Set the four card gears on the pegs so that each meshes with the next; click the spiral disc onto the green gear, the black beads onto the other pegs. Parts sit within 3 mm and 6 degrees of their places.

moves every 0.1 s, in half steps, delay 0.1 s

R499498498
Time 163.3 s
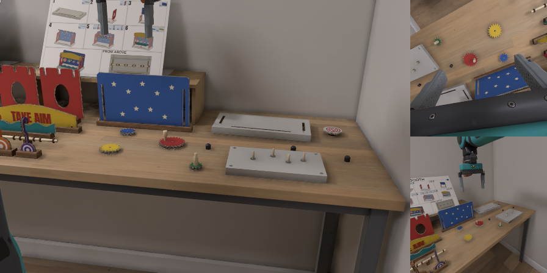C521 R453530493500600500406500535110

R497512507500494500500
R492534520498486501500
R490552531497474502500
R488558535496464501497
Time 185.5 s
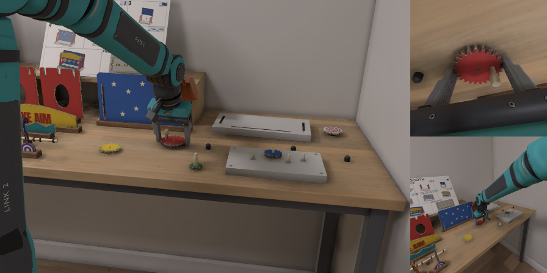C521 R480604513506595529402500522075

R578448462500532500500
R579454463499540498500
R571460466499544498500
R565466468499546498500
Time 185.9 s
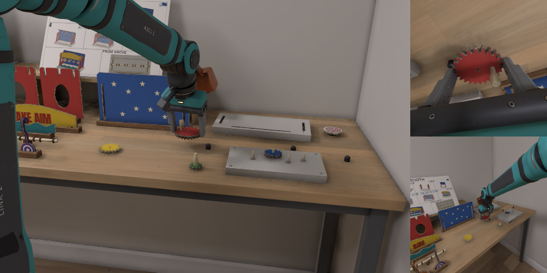C521 R492597508510595528407499536075

R560470471499546498500
R556472472499546498500
R554476473499544498500
R554478473502544499500
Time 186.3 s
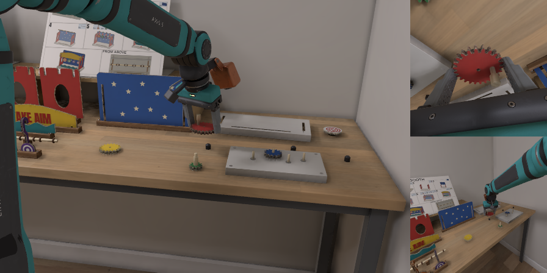C521 R503591502518596523422500562075

R554480473502544499500
R553480471500546500500
R555482470499546498500
R556484469499546498500
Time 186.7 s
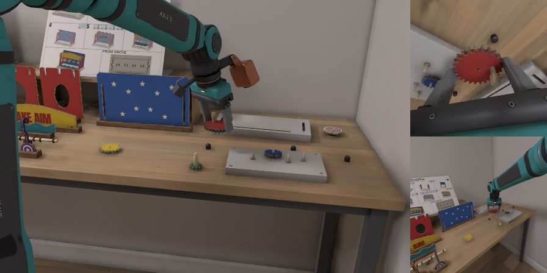C521 R512588499523595519438499579075

R562484467499544498500
R567484467500544500500
R572486463500540500500
R573488462499534498500
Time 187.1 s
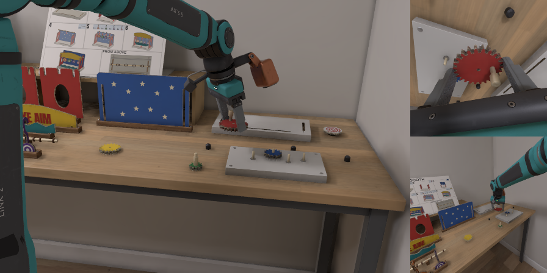C521 R523586493527595512464499593075

R563494462499522498500
R548500467499512498500
R527502479
R512500489
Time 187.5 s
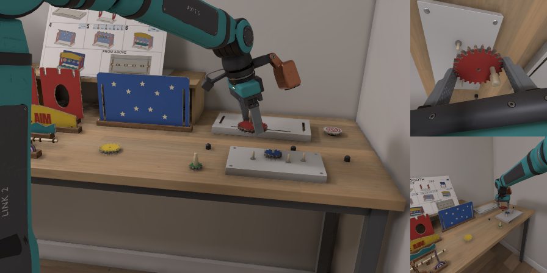C521 R533585488529595508476499597075

hold
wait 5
R496496501
R496496501500502500500
hold
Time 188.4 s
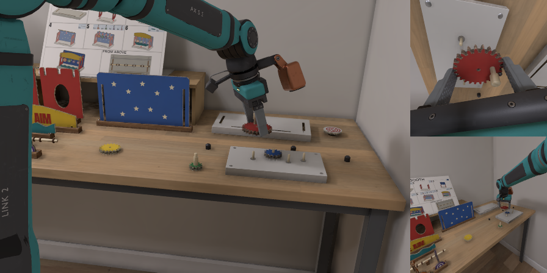C521 R535586487529595508476500597075

hold
R499498498
hold
R496506491
R493522478500502500500
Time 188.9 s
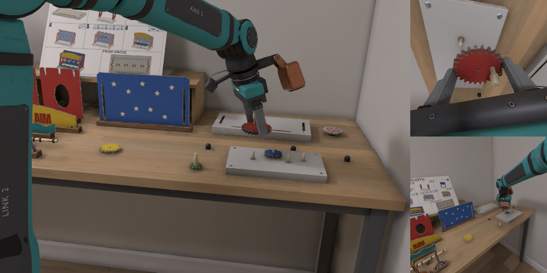C521 R535586487529595507477500597075

R489536466
R487542460500504500500
R488538465500504500500
R490532475
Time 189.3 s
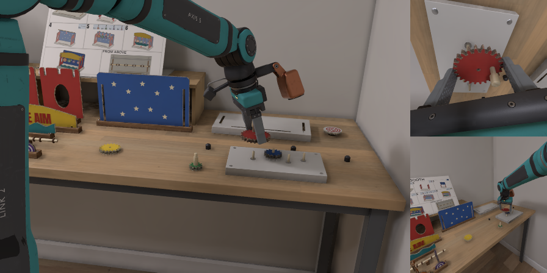C521 R534591482529595507478500598075

R495526486
R498520494
R498518497
R499516498
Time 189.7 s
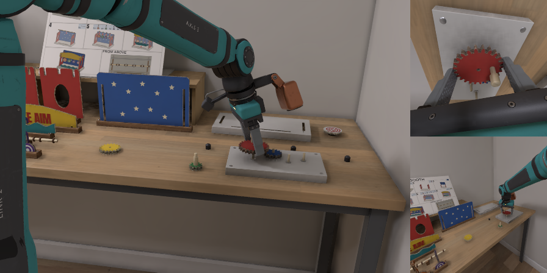C521 R533596479529595506480500598075

R497518499
R499518498
R497518499
R499516498
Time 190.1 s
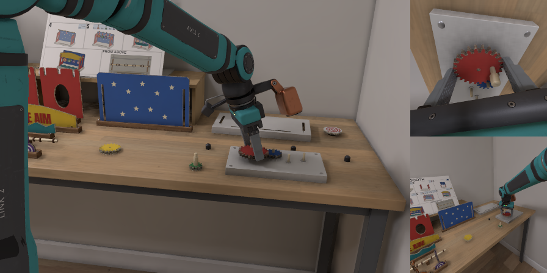C521 R533600479529595506479500598075

R499512498
R499506498
hold
hold
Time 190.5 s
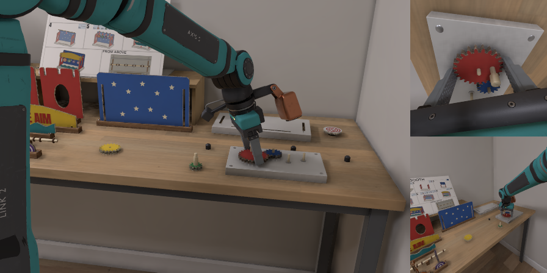C521 R533602479529595506479500598075

hold
R497498499500500500521
R499498498
hold
hold
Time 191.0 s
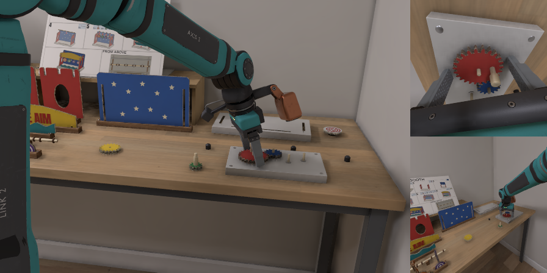C521 R533602479529595506479500598096

hold
hold
R479478502
R457460505500498500500
R421452512500490500500
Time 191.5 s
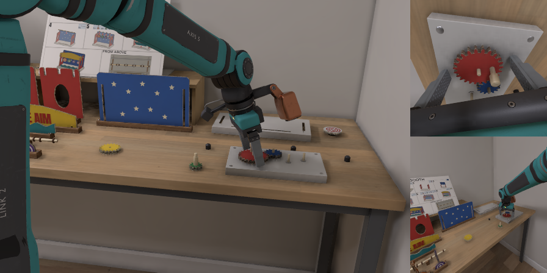C521 R532601479529596506479500598096

R394456519500482500494
R378466527500470500500
R375470529500460500495
R381476528500454500500
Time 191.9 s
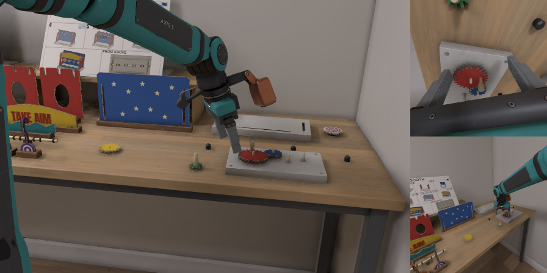C521 R515594483529595509468500595085

R389482525501452502495
R398488524501450502500
R405492524501450502497
R408498521501450502500
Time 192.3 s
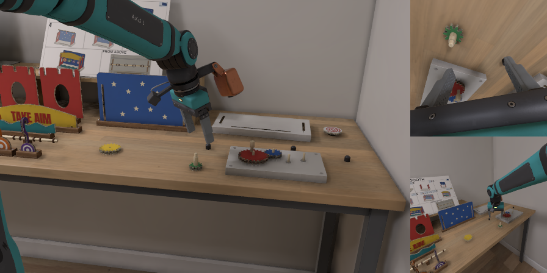C521 R495591487525595518441501580077

R411500522501450502500
R413504521501450502500
R411508519501450502500
R409512519499452503500
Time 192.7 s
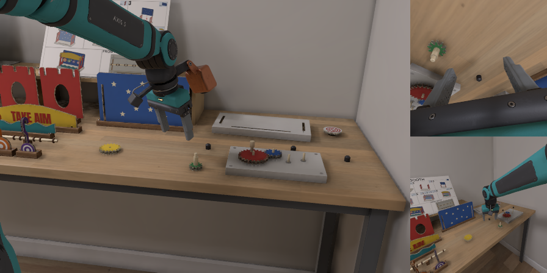C521 R482592490519595523422500563077

R407516520499452503500
R402518523501450502500
R395522523501450502500
R386524524501452502500
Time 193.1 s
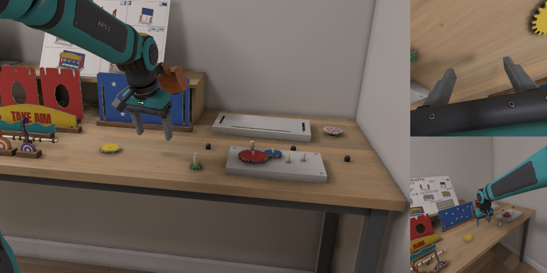C521 R464595494511596527406500535077

R380524526501456502500
R382524525501464502500
R392524523499474503500
R415526517499484503500
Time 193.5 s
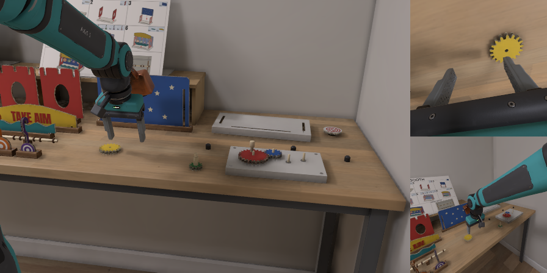C521 R445600498505596529401501514077

R440526514
R465520509
hold
hold
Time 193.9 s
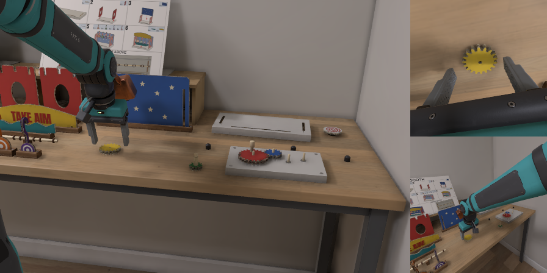C521 R437603500503596529401500511077

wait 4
R501498497
R502498496
hold
hold
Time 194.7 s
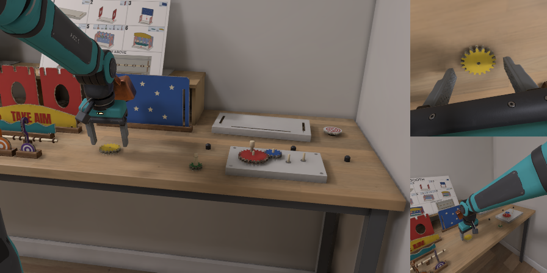C521 R437604500503596529401499511077

hold
R498502501500512500500
R498508501502522499500
R497516502500524500500
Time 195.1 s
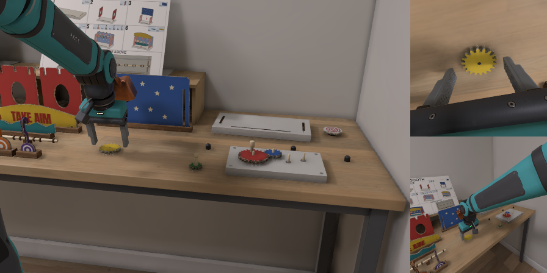C521 R437604500504596529401499516077

R498520501500518500500
R500516500500510500500
R502510499
hold
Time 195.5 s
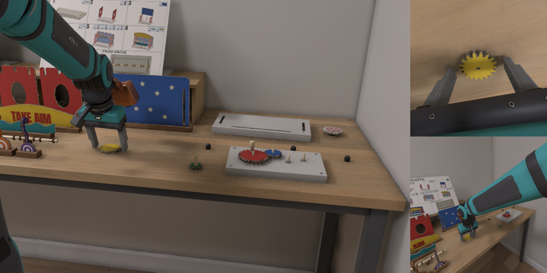C521 R437607500507596529403500524077

R500500500
hold
R500498500500500500473
hold
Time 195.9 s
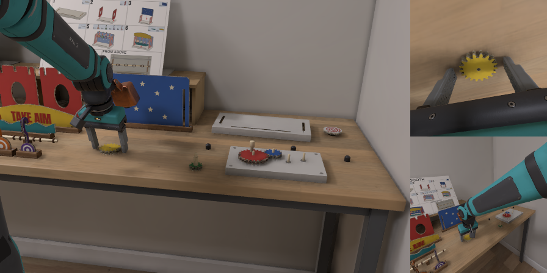C521 R437607501507596529403500524077

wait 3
R499498498500500500492
hold
hold
R514482495
R532466490500502500500
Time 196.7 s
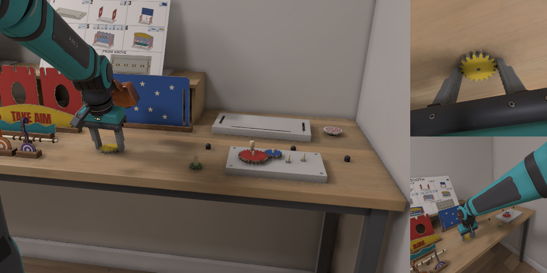C521 R437607501507596528403500524057

R565456482500508500500
R595456476500514500500
R617458473500526500500
R627458469501534497500
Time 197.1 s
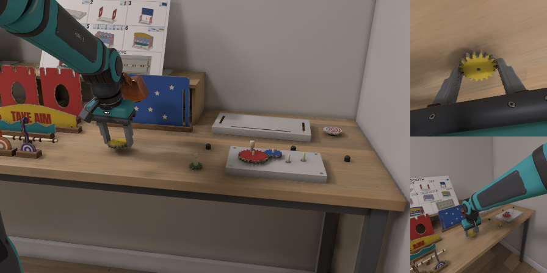C521 R448601498507596528404499529057

R625460471501542497500
R620464470501546497500
R609470472499550498500
R601472475499550498500
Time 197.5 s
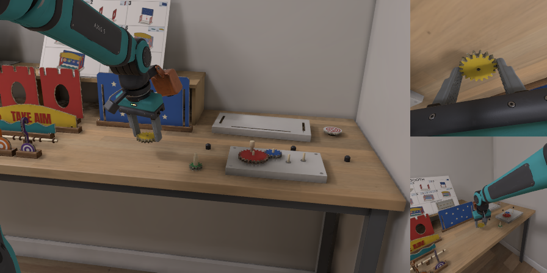C521 R468595494514596526414499550057

R594476475499550498500
R591476477499548498500
R588478476499548498500
R585480476499548498500
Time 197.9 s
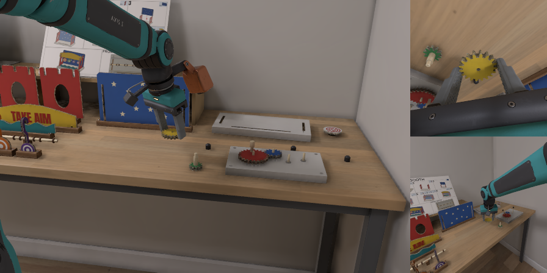C521 R483591491520596521429499570057

R584482477499550498500
R584484477499550498500
R582486478499550498500
R584486477499548498500
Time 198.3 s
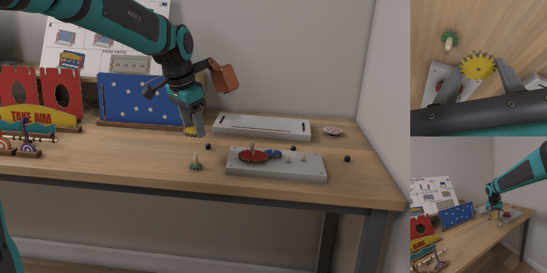C521 R497589487525596515451499587057

R584486477499548498500
R585488476499548498500
R588488476499550498500
R591488474499550498500
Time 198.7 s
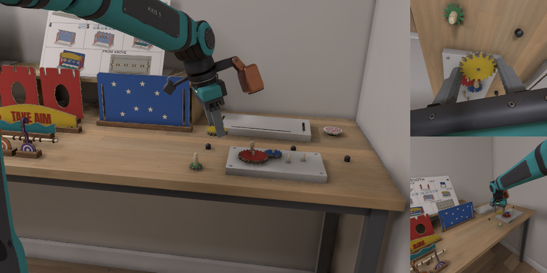C521 R513586483528596506481499598057

R599490474499550498500
R605490472499548498500
R615492470499546498500
R621492468499542498500
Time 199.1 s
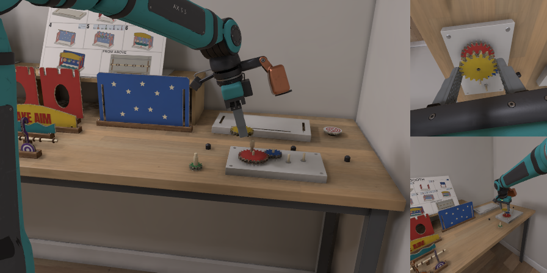C521 R527585480529596499506500600057

R617492469501534497500
R605494472501524497500
R582500478
R560506486499506498500
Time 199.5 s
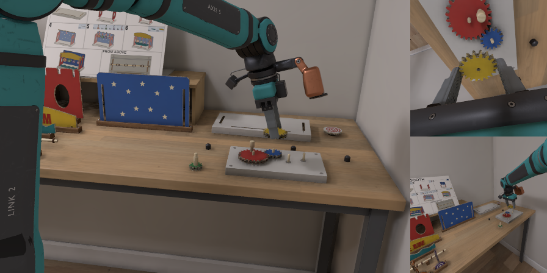C521 R549584475528596492528499596057

R534506494
hold
hold
hold
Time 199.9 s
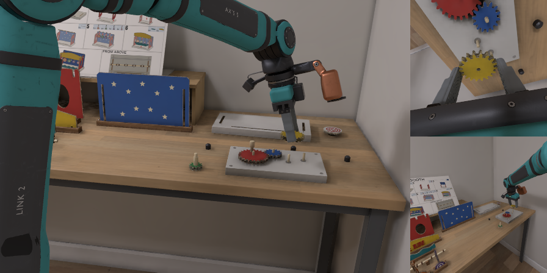C521 R555586474528596491530500596057

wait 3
R497496499
hold
hold
R496516501
R495534503
R495546506
R496544508
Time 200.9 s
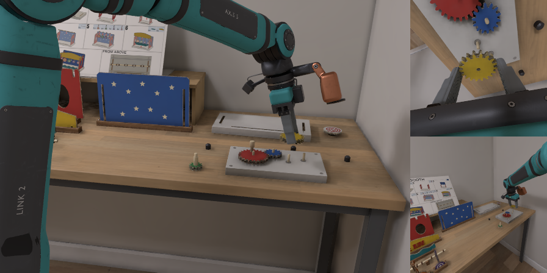C521 R555589474528596491530500596057

R496534505
R497526502
R497520499
R499516498
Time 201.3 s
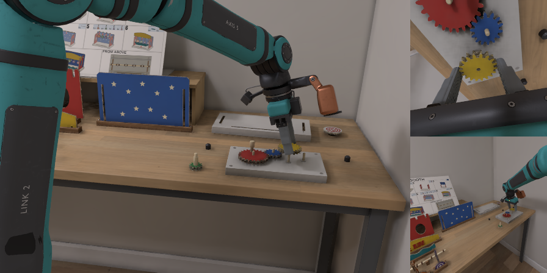C521 R555595475528596491530500596057

R499516498
R499516498
R497516499
R497516499
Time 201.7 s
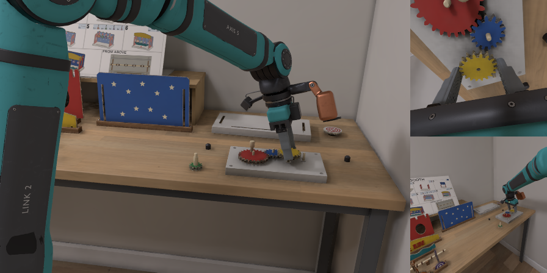C521 R555599475528596491530500596057

R497514499
R497514499
R497508499
hold
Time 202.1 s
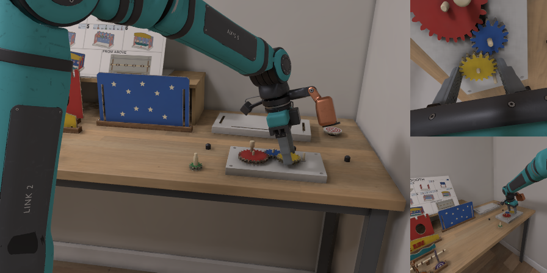C521 R555602475528596491530500596057

hold
hold
R497498499500500500521
hold
hold
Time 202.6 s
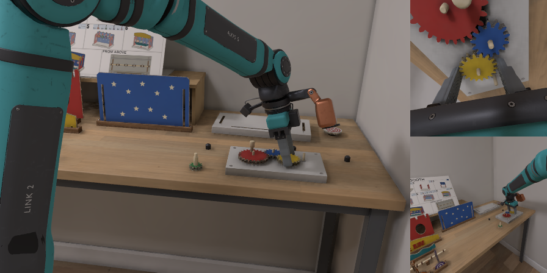C521 R555602475528595491530500596058

hold
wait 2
R484474498
R467450501500498500500
R440430500500490500500
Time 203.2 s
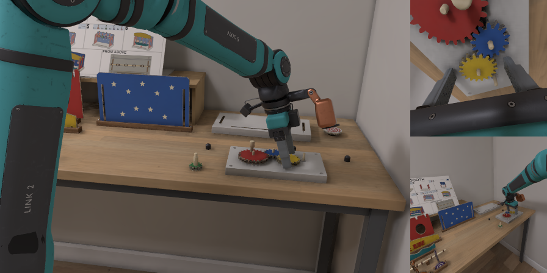C521 R554602475528596491530500596078

R418426500500478500485
R410438499500466500500
R411454497500458500484
R421474498500454500500
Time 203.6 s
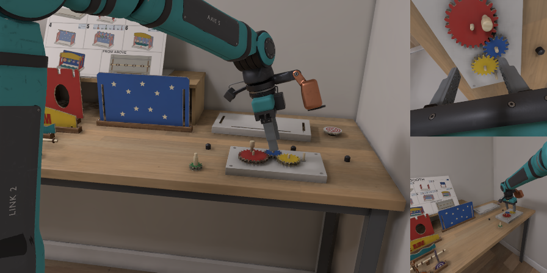C521 R541589475529595495517500599053

R430486500501454502488
R434494499501454502500
R437500499501454502493
R437504499500454500500
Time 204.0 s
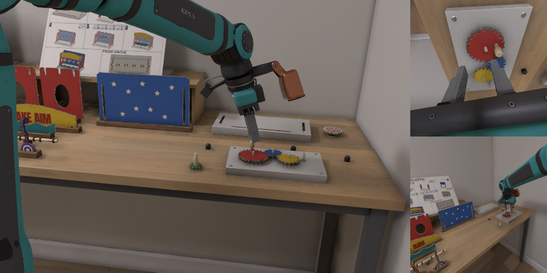C521 R529587475529596503490500599031

R437506499500454500500
R434508499500454500500
R432510500501454502500
R428510498503454501500
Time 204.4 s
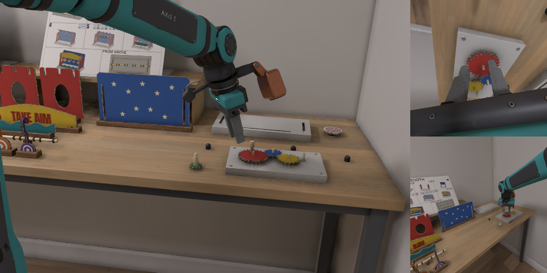C521 R520589475528596509466500594031

R422514500503454501500
R416514497500458500500
R413516496500464500500
R426520497500476500500
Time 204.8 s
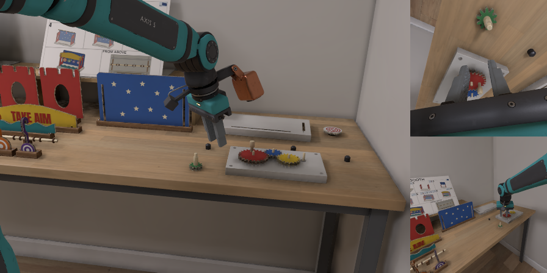C521 R508591475525595517443500582031

R443522498501486502500
R467518498
hold
hold
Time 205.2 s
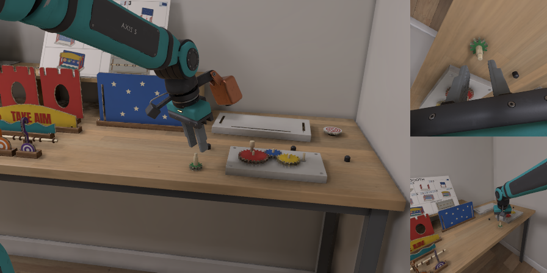C521 R497595474522595520434500575031

hold
hold
hold
R496508501500490500500
R493520500500482500500
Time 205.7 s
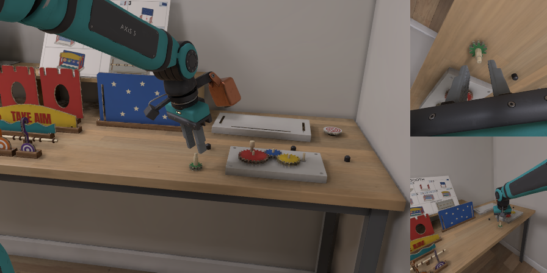C521 R497595474522596520434500575031

R494532502500482500500
R499538503
R503536505
R504532502
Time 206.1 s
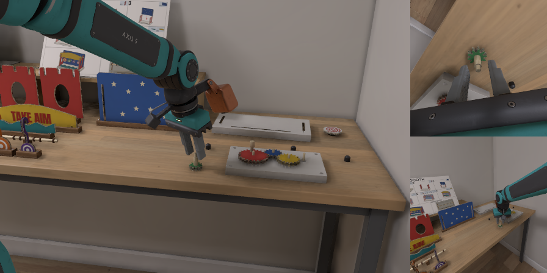C521 R496602475520596521427500569031

R501520502
R500510500
hold
hold
